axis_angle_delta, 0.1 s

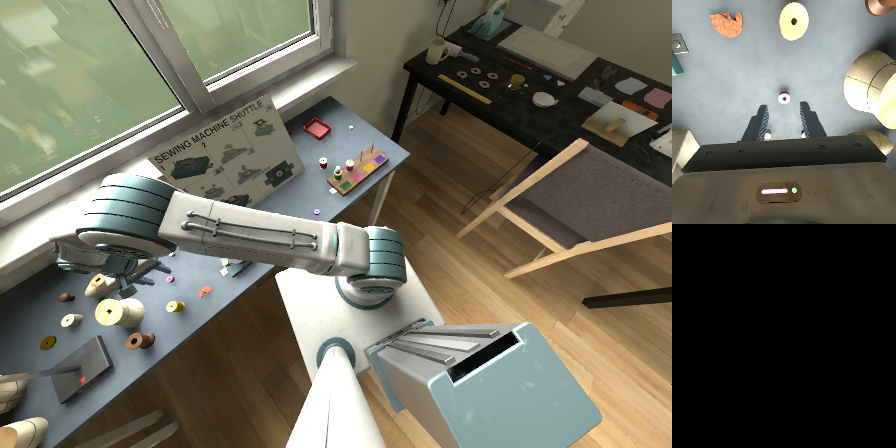R 347 562 65, 0 1 -100, -29 96 0, 44. Base. Camera -21 125 764, 39 -18 -90, -42 -91 0

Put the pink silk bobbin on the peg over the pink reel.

position: 0.1 0.0 -0.6
base: 0.0 0.0 0.0
